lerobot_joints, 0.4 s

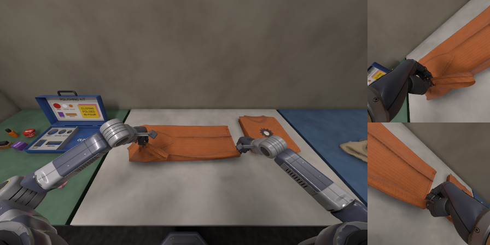R joints 76 61 -93 100 43 -58 29, 511 -313 875, 3 0 -100, 100 1 3, 0, tips 15 52 119, 22 59 126, 2 56 125, -13 50 121, -28 52 109. L joints 56 67 -81 114 42 -83 51, 490 191 969, 2 0 -100, -100 0 -2, 0, tips 13 -49 120, 22 -57 125, 3 -56 125, -13 -51 122, -28 -53 109. Torso joints 581. Base. Head 0 42. Camera 117 0 1449, 74 0 -67, 0 -100 0
{"right_j1.pos": 75.6, "right_j2.pos": 61.4, "right_j3.pos": -93.2, "right_j4.pos": 100.4, "right_j5.pos": 43.2, "right_j6.pos": -57.6, "right_j7.pos": 29.5, "right_grip.pos": 0, "right_thumb_x.pos": 14.6, "right_thumb_y.pos": 51.5, "right_thumb_z.pos": 119.1, "right_index_x.pos": 22.4, "right_index_y.pos": 58.9, "right_index_z.pos": 126.1, "right_middle_x.pos": 2.0, "right_middle_y.pos": 55.5, "right_middle_z.pos": 124.8, "right_ring_x.pos": -12.8, "right_ring_y.pos": 50.1, "right_ring_z.pos": 121.2, "right_little_x.pos": -28.0, "right_little_y.pos": 52.4, "right_little_z.pos": 109.4, "left_j1.pos": 55.6, "left_j2.pos": 67.1, "left_j3.pos": -81.0, "left_j4.pos": 114.3, "left_j5.pos": 41.8, "left_j6.pos": -83.4, "left_j7.pos": 51.2, "left_grip.pos": 0, "left_thumb_x.pos": 13.0, "left_thumb_y.pos": -49.1, "left_thumb_z.pos": 120.3, "left_index_x.pos": 22.1, "left_index_y.pos": -56.6, "left_index_z.pos": 125.2, "left_middle_x.pos": 2.6, "left_middle_y.pos": -55.7, "left_middle_z.pos": 124.9, "left_ring_x.pos": -12.8, "left_ring_y.pos": -50.6, "left_ring_z.pos": 121.7, "left_little_x.pos": -27.6, "left_little_y.pos": -52.8, "left_little_z.pos": 109.5, "t1.pos": 581.2, "forward.pos": 0.0, "left.pos": 0.0, "turn_left.pos": 0.0, "pan.pos": 0.0, "tilt.pos": 42.0}

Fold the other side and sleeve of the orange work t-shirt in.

{"right_j1.pos": 72.2, "right_j2.pos": 62.1, "right_j3.pos": -91.6, "right_j4.pos": 96.8, "right_j5.pos": 44.1, "right_j6.pos": -57.0, "right_j7.pos": 29.1, "right_grip.pos": 0, "right_thumb_x.pos": 20.7, "right_thumb_y.pos": 76.6, "right_thumb_z.pos": 102.8, "right_index_x.pos": 19.4, "right_index_y.pos": 32.9, "right_index_z.pos": 114.1, "right_middle_x.pos": 4.3, "right_middle_y.pos": 44.9, "right_middle_z.pos": 118.9, "right_ring_x.pos": -12.8, "right_ring_y.pos": 50.0, "right_ring_z.pos": 121.3, "right_little_x.pos": -27.9, "right_little_y.pos": 52.3, "right_little_z.pos": 109.4, "left_j1.pos": 49.2, "left_j2.pos": 69.4, "left_j3.pos": -78.4, "left_j4.pos": 102.1, "left_j5.pos": 43.5, "left_j6.pos": -78.8, "left_j7.pos": 47.4, "left_grip.pos": 0, "left_thumb_x.pos": 20.7, "left_thumb_y.pos": -77.7, "left_thumb_z.pos": 102.2, "left_index_x.pos": 19.4, "left_index_y.pos": -35.0, "left_index_z.pos": 115.2, "left_middle_x.pos": 4.5, "left_middle_y.pos": -44.6, "left_middle_z.pos": 119.5, "left_ring_x.pos": -12.8, "left_ring_y.pos": -51.0, "left_ring_z.pos": 121.6, "left_little_x.pos": -27.4, "left_little_y.pos": -53.0, "left_little_z.pos": 109.5, "t1.pos": 581.2, "forward.pos": 0.0, "left.pos": 0.0, "turn_left.pos": 0.0, "pan.pos": 0.0, "tilt.pos": 42.0}
